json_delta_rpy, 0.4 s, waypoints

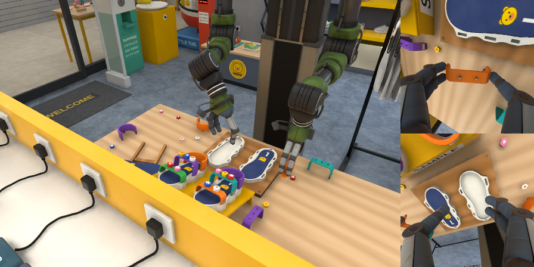R 428 9 127, -6 7 -100, -30 -95 -5, 65, tips 0 -42 145, 12 41 147, -12 41 147. L 390 229 72, 37 1 -93, -92 -10 -37, 77, tips 0 49 145, 12 -46 147, -12 -46 147. Base. Camera 1102 438 691, -64 -51 -57, -60 80 -3

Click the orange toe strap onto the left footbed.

{"right": {"position": {"x": 73.6, "y": -107.7, "z": 11.6}, "rotation": {"roll": 0.3, "pitch": 0.7, "yaw": -19.7}, "thumb": {"thumb_x": 0.0, "thumb_y": -0.3, "thumb_z": 0.0}, "index": {"index_x": 0.0, "index_y": 1.1, "index_z": 0.0}, "middle": {"middle_x": 0.0, "middle_y": 0.4, "middle_z": 0.0}}, "left": {"position": {"x": 23.0, "y": -45.0, "z": 4.7}, "rotation": {"roll": 11.9, "pitch": 7.6, "yaw": -43.6}, "grip": 0.50, "thumb": {"thumb_x": 0.0, "thumb_y": -8.8, "thumb_z": 0.0}, "index": {"index_x": 0.0, "index_y": 8.5, "index_z": -0.1}, "middle": {"middle_x": 0.0, "middle_y": 8.5, "middle_z": -0.1}}, "base": {"forward": -0.1, "left": -0.2, "turn_left": 0.0}}
